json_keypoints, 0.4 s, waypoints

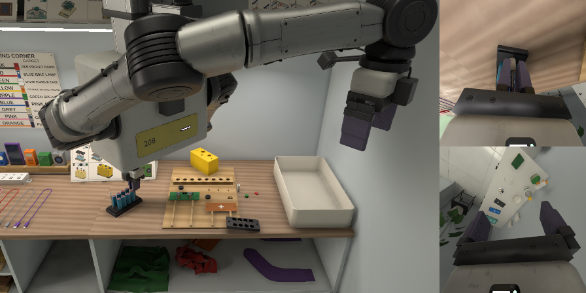R 579 31 723, 0 0 -100, 0 100 0, 94. L -389 143 74, 0 0 -100, 99 12 0, 12. Base. Camera 735 -486 944, -60 64 -47, 72 69 2
{"right": {"points": [578.7, 31.2, 843.2, 578.7, -25.7, 723.2, 578.8, 88.3, 723.3]}, "left": {"points": [-389.4, 142.8, 194.0, -373.2, 144.9, 74.1, -405.1, 141.0, 74.0]}, "base": [0.0, 0.0, 0.000]}

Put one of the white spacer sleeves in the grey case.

{"right": {"points": [579.0, 31.3, 843.9, 578.9, -25.6, 723.8, 579.0, 88.4, 723.9]}, "left": {"points": [-389.3, 142.9, 188.0, -365.7, 145.6, 68.1, -412.5, 140.3, 68.0]}, "base": [0.0, 0.3, 0.000]}
